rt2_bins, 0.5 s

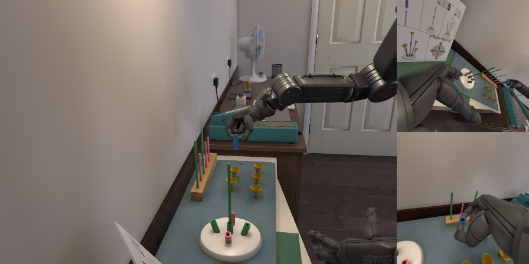R 463 -398 170, 43 31 -85, 57 -82 -1, 3, tips 14 26 90, 15 48 92, 5 37 55, -8 35 49, -18 34 44. L 397 50 191, -22 -96 -15, -88 13 45, 81, tips 13 10 103, 18 -89 104, 3 -90 105, -11 -90 102, -24 -88 86. Base. Camera 678 455 533, -12 -93 -36, -99 15 -5

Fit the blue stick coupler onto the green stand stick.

0 154 202 172 127 126 179 255 128 128 128 128 128 128 128 128 128 128 128 128 128 128 128 128 128 128 128 128 128 0 128 128 128 128 128 128 128 128 128 128 128 128 128 128 128 128 128 128
